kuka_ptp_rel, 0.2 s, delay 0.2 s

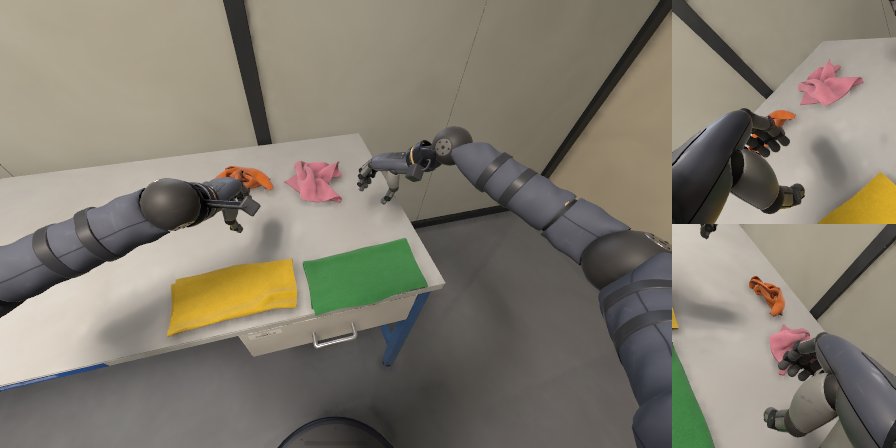R joints 67 34 -66 77 88 -51 -18, 645 -97 967, 4 19 -98, 61 77 18, 49, tips 15 15 125, 21 79 126, 4 79 125, -13 80 121, -27 81 110. L joints 58 57 -64 123 33 -72 62, 543 208 991, 22 -1 -98, -98 5 -22, 50, tips 15 -15 124, 21 -79 125, 4 -80 125, -13 -79 122, -28 -81 110. Torso joints 713. Base. Head 0 48. Camera 122 -2 1423, 67 0 -74, 0 -100 0

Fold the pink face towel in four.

R: PTP_REL {A1 -0.07, A2 0.07, A3 -0.01, A4 0.15, A5 -0.05, A6 0.06, A7 0.08}
R: GRIP(49.4)
L: PTP_REL {A1 0.02, A2 -0.06, A3 -0.01, A4 0.03, A5 -0.03, A6 -0.09, A7 0.02}
SET_base({forward 46.1, left 1.3, turn_left 3.51})
